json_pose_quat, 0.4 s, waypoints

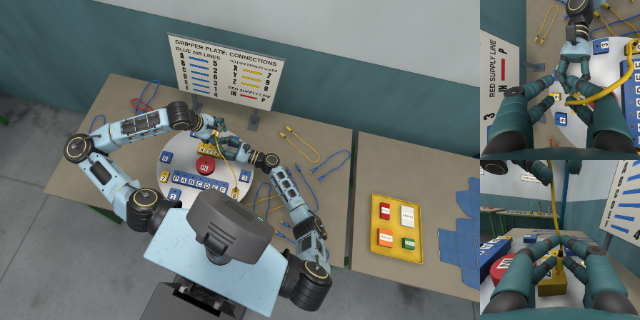R 456 192 953, -4 100 2, 99 4 10, 0, tips 19 -6 132, 19 7 132, -19 11 130, -19 -12 130. L 443 189 1066, 42 -39 -82, -91 -13 -40, 17, tips 19 17 131, 19 -16 131, -19 -16 131, -19 17 131. Base. Camera -13 -27 1939, 41 11 -91, 39 -92 7
{"right": {"position": [0.456, 0.192, 0.953], "rotation": [0.489, -0.458, -0.528, -0.522], "gripper": 0.000, "thumb": [0.019, -0.006, 0.132], "index": [0.019, 0.007, 0.132], "middle": [-0.019, 0.011, 0.130], "ring": [-0.019, -0.012, 0.130]}, "left": {"position": [0.443, 0.189, 1.066], "rotation": [0.003, -0.690, 0.659, -0.300], "gripper": 0.017, "thumb": [0.019, 0.017, 0.131], "index": [0.019, -0.016, 0.131], "middle": [-0.019, -0.016, 0.131], "ring": [-0.019, 0.017, 0.131]}, "base": [0.000, 0.000, 0.000]}

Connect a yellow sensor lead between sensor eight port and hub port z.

{"right": {"position": [0.455, 0.193, 0.947], "rotation": [0.488, -0.459, -0.528, -0.522], "thumb": [0.019, 0.019, 0.116], "index": [0.019, -0.029, 0.106], "middle": [-0.019, -0.021, 0.110], "ring": [-0.019, 0.020, 0.110]}, "left": {"position": [0.443, 0.189, 1.067], "index": [0.019, -0.017, 0.131], "middle": [-0.019, -0.017, 0.131], "ring": [-0.019, 0.016, 0.132]}}
